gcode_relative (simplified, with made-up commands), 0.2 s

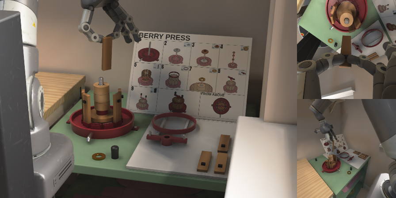R 600 -29 301, -18 -21 -96, 72 -70 2, 4, tips 0 -16 158, 30 95 176, 0 11 160, -30 95 176. Base. Camera -818 -510 683, 91 22 -36, 24 -97 1

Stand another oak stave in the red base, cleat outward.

G91 G1 X13.7 Y45.1 Z-3.4 A-1.4 B1.1 C5.3 S0.0
